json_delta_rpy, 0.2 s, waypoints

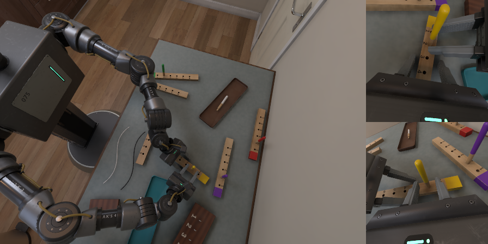R 758 -106 48, 30 80 -53, 94 -35 -1, 41. L 715 -81 23, 60 -23 -77, -36 -93 0, 58. Base. Camera 716 -203 869, -7 35 -93, 96 28 4

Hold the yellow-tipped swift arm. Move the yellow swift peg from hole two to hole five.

{"right": {"position": {"x": 5.2, "y": 14.9, "z": -4.9}, "rotation": {"roll": 0.0, "pitch": -0.1, "yaw": -0.1}}, "left": {"position": {"x": 1.0, "y": -0.6, "z": -4.3}, "rotation": {"roll": 0.0, "pitch": 0.1, "yaw": 0.3}}, "base": {"forward": 0.4, "left": 0.0, "turn_left": 0.0}}
